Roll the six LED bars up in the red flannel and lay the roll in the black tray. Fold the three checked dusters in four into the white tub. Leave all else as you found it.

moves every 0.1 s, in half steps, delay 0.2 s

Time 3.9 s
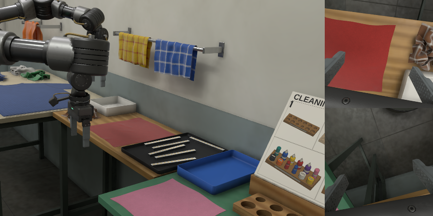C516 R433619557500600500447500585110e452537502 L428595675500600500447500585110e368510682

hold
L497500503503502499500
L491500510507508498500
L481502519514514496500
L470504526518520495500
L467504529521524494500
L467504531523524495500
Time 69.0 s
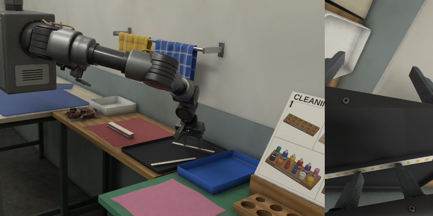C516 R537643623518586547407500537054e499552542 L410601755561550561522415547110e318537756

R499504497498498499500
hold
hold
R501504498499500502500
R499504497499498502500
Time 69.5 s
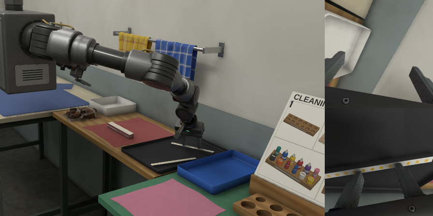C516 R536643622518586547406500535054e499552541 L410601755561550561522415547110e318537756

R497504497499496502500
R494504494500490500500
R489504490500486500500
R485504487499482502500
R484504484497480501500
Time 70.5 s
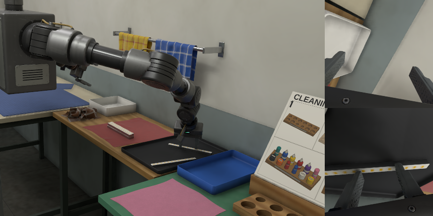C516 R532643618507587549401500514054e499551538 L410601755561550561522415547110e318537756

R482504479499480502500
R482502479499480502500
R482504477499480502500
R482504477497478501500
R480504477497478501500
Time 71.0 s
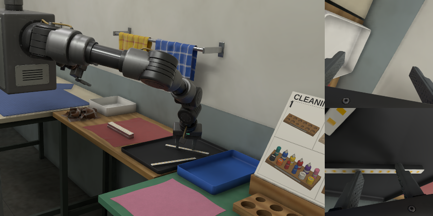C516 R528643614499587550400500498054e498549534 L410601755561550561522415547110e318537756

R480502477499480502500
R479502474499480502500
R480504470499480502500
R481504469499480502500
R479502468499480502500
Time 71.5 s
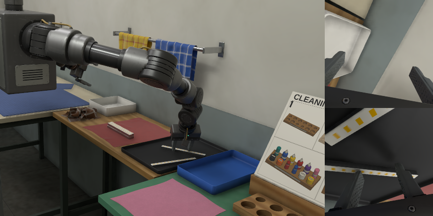C516 R524643608491587549402500482054e498548532 L410601755561550561522415547110e318537756

R479502468497480501500
R479502468499480502500
R477502467499480502500
R476504469499482502500
R476504469497482501500
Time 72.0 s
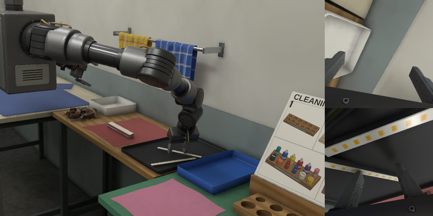C516 R519643601483587547406500466054e496547528 L410601755561550561522415547110e318537756

R478502470499486502500
R476502469499488502500
R479502474500490500500
R482502479498492499500
R490502486
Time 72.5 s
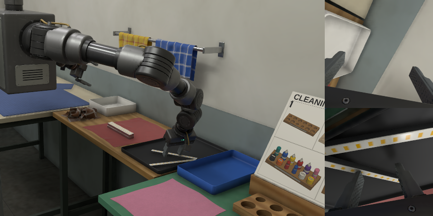C516 R514643594477587544411500454054e495546524 L410601755561550561522415547110e318537756

R494502494499498502500
hold
hold
R501488498500500500505
R501478496497502501508
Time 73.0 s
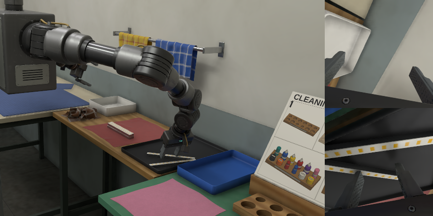C516 R512643592476587544412500452054e494545522 L410601755561550561522415547110e318537756

R505474497496512501500
R505480497492522499503
R504486495490530499500
R504488495489534501503
R504490495489536501500
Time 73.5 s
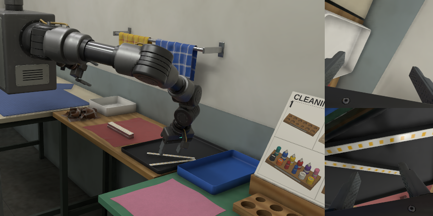C516 R512639591480588542408498460065e493543519 L410601755561550561522415547110e318537756

R504490495489534501500
R504492495489534501500
R502492494489534501506
R501494496490534499500
R501494496490534499500
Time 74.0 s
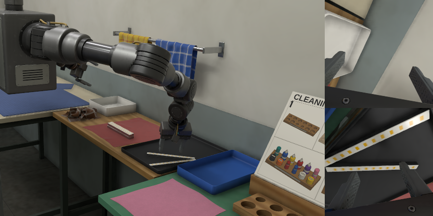C516 R513637590491592538401495489074e492542516 L410601755561550561522415547110e318537756

R503496497489534501500
R503496497489534501505
R501496498489534501500e508488513
R501496498488534498503
R501496498487534500500
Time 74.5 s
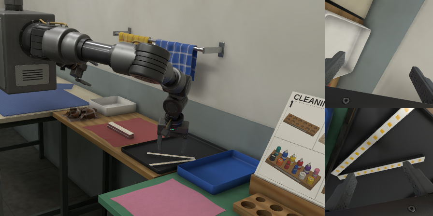C516 R514636589501595531402496518079e492541516 L410601755561550561522415547110e318537756

R501498498489534501500
R501500498489534501500
R501500498489534501504
R501500498489534503500
R500500500492534506500
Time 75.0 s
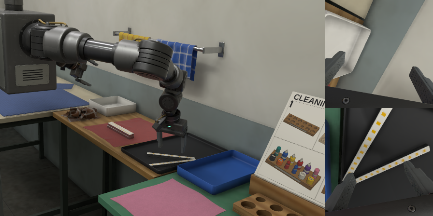C516 R514635588509597521411499545086e494540521 L410601755561550561522415547110e318537756

R500502500494534506500
R500504500494534506504
R500506500493534508500
R500508500493534508500
R500508500493536508500
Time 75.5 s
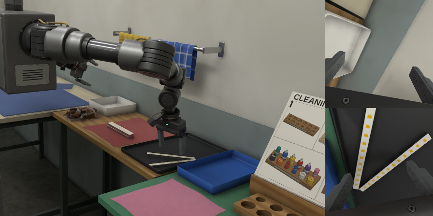C516 R514636588509599512427499569090e497541527 L410601755561550561522415547110e318537756

R499508502493534508503
R500508500493534508500
R500510500493534508500
R499512497494536506500
R498512499494534506503
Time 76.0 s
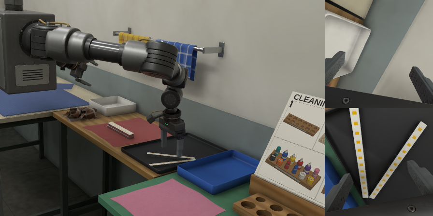C516 R514638588504600504450498587093e498542533 L410601755561550561522415547110e318537756

R500510500494526506500e505500518
R500506500496518505500e505498518
R500504500
R500502500500504500500
R500500500
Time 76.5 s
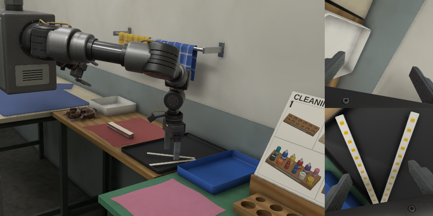C516 R514640588500600499471500596096e499543537 L410601755561550561522415547110e318537756

hold
hold
R500502500
R499506502
R501510503
R501512503
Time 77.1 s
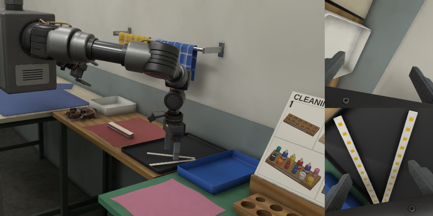C516 R514641588500600500472500596096e499543537 L410601755561550561522415547110e317537756

R501510503
R499508502
hold
hold
hold
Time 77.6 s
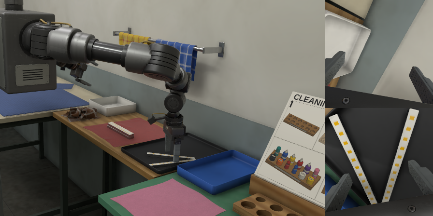C516 R514643589500600499472500596096e500544538 L410601755561550561522415547110e317537756

hold
R500502500
R500506500
R500508500
R499508502502500501500
R500508500
R500508500
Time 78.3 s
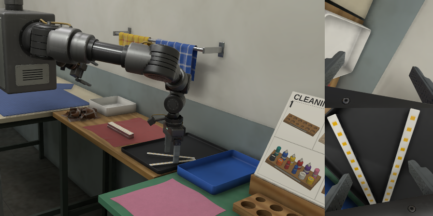C516 R514644589500600500471500596096e500545538 L410601755561550561522415547110e317537756

R500508500
R500510500
R500510500
R500508500
R500504500501500498500
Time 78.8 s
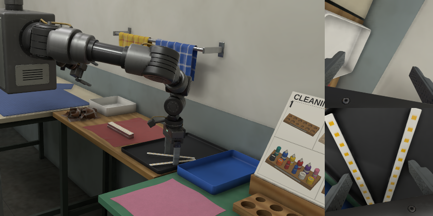C516 R514646589500600500472500596096e499546538 L410601755561550561522415547110e317537756

hold
R500500500
hold
hold
R500500500500500500496
hold
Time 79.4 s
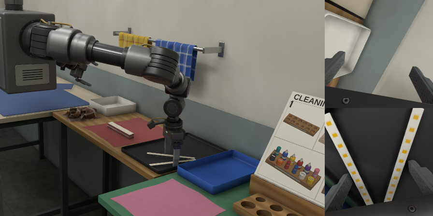C516 R514647589500600501472500596096e499547538 L410601755561550561522415547110e317537756

hold
R500500500500500500496
hold
R500500500500500500496
hold
R500498500500500500496
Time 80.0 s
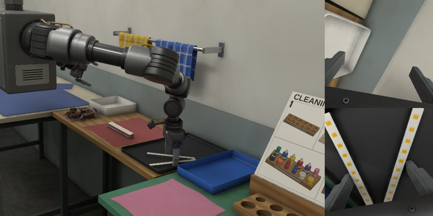C516 R514647589500600501472500596084e499547538 L410601755561550561522415547110e317537756

hold
R500500500500500500496
hold
hold
R500500500500500500496
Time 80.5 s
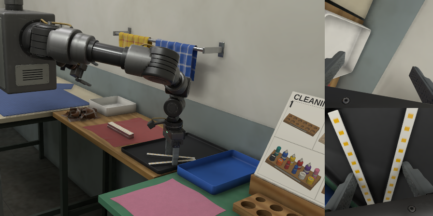C516 R514647589500600501472500596076e499547538 L410601755561550561522415547110e317537756

hold
R500498500500500500496
hold
R500500500500500500496
hold
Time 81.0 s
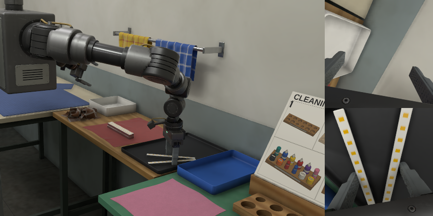C516 R514647589500600500472500596068e499547538 L410601755561550561522415547110e317537756

R498500499500500500496
hold
R500500500500500500496
hold
R500500500500500500496
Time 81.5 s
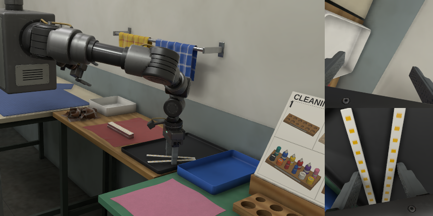C516 R514647589500600500472500596056e499547538 L410601755561550561522415547110e317537756

hold
R500498500500500500496
hold
R500500500500500500496
hold
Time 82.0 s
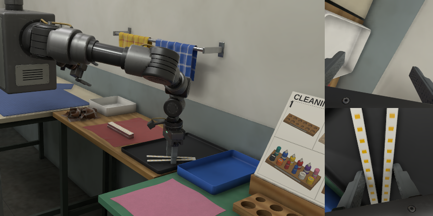C516 R514647589500600500472500596048e499547538 L410601755561550561522415547110e317537756

R500500500500500500496
hold
R500500500500500500495
hold
R500500500500500500496
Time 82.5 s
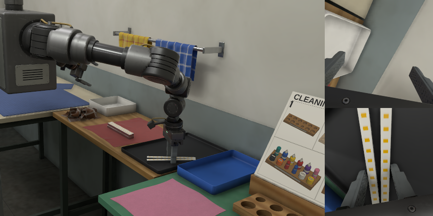C516 R514647589500600500472500596035e499547538 L410601755561550561522415547110e317537756

hold
R500500500500500500496
hold
R498500499500500500496
hold
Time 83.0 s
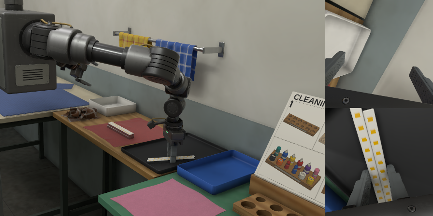C516 R514647589500600500472500596028e499547538 L410601755561550561522415547110e317537756

R500500500500500500496
hold
R500500500
hold
R500500500500500500505
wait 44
R498486499
R497470501500498500500
R496450505500494500500
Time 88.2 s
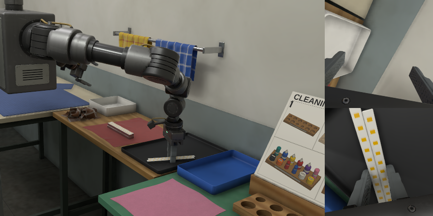C516 R514646589500600500472500596027e499547538 L410601755561550561522415547110e317537756

R494444506500492500500
R492452510500486500500
R490468511500478500500
R489480515497470501500e504482514
R486486518500468500500e505484516
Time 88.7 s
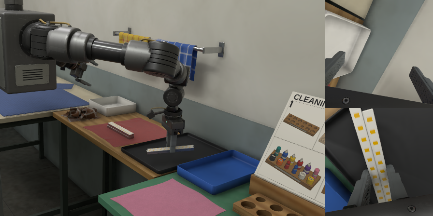C516 R513636591500600501463500593027e500542537 L410601755561550561522415547110e317537756

R484486522500466500500
R482486524500464500500
R481486527500464500500
R478488529500466500500
R475490532500466500500
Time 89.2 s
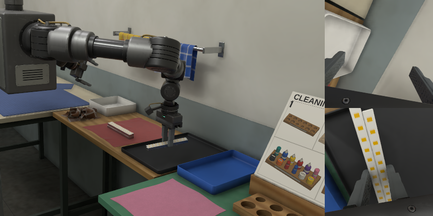C516 R509632596500600500438500578027e501539541 L410601755561550561522415547110e318537756

R474490534500464500500
R473490538500464500500
R472492539500464500500
R470492541500466500500
R469492543500466500500
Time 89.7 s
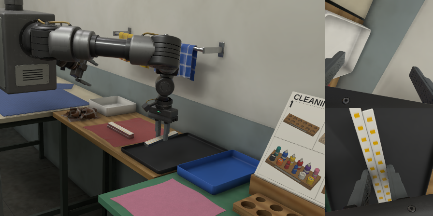C516 R503630604500600500418500557027e502538549 L410601755561550561522415547110e318537756

R466492546500466500500e503488549
R466492546500466500500
R464494547500464500500
R463494549500464500500
R462496551500464500500
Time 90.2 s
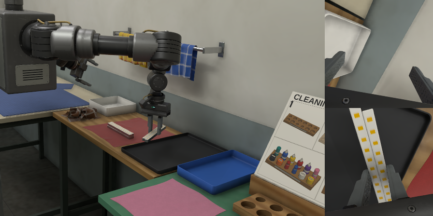C516 R495629615500600500405500531027e502536560 L410601755561550561522415547110e318537756

R462496551500466500500e494484563
R460496552500466500500e493474567
R460494552500466500500e488476568
R460496552500464500500
R460496552500464500500
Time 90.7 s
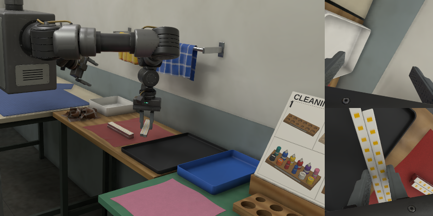C516 R486628627500600500400500502027e501532575 L410601755561550561522415547110e318537756

R459498554500466500500
R459498554500466500500
R459498554500466500500
R457498553500464500500
R454500559500466500500e474496567
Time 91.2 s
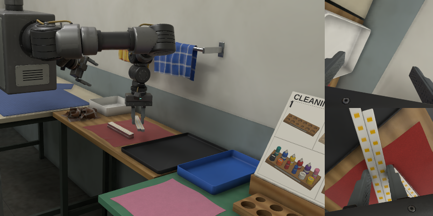C516 R476627640500600500404500473027e497532590 L410601755561550561522415547110e318537756

R448504563500470500500e467498576
R443512572500472500500e461506582
R437520578500472500500e453516586
R440526573502472501500e451520579
R451530560502474501500
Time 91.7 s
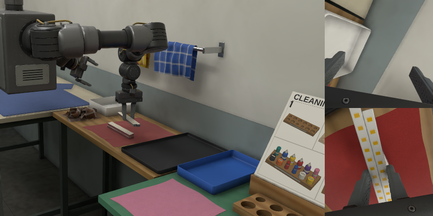C516 R464629656500600500414500449027e489533608 L410601755561550561522415547110e318537756

R472534535502482501500
R487538515500490500500e486536517
R497532501e497536503
R501524498e498524499
R503512499
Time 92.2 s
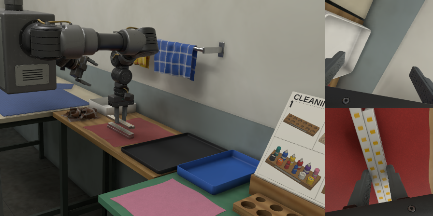C516 R457638664500600500421500438027e483540617 L410601755561550561522415547110e318537756

hold
hold
hold
hold
hold
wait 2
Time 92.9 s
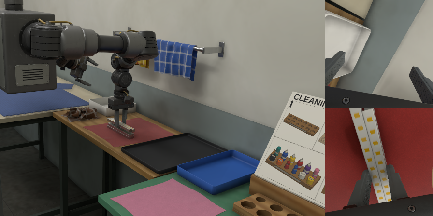C516 R457639664500600500421500438027e483542617 L410601755561550561522415547110e317537756

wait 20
R500500500
R500502500
R498506499
R498506499
R500506500
R500506500
R500506500500498500500
R500506500
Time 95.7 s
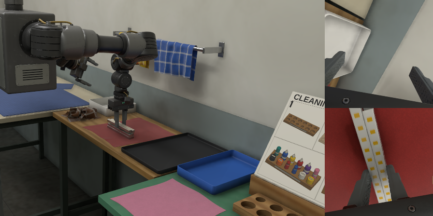C516 R457641664500600500421500438027e482543618 L410601755561550561522415547110e317537756

R500504500
R500506500
R500506500
R500500500
hold
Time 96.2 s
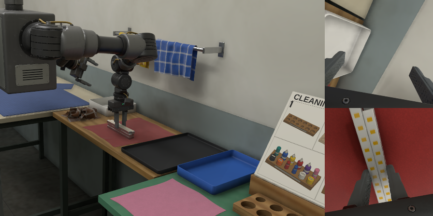C516 R457642664500600500422500438027e482543618 L410601755561550561522415547110e317537756

hold
hold
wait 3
R501500498500500500511
hold
hold
